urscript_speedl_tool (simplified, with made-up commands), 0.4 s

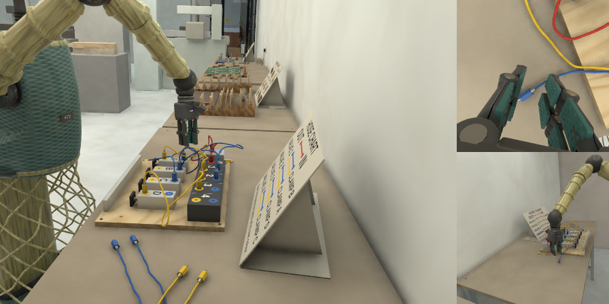R -142 433 1369, 5 100 -6, -72 0 -69, 30. Base. Camera 501, 1 33 94, 100 -3 0

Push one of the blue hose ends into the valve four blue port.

speedl(in_tool([-0.030, 0.031, 0.005, -0.08, -0.04, 1.23]), a=5)
rq_move(132)
set_base([0.000, 0.000, 0.000])
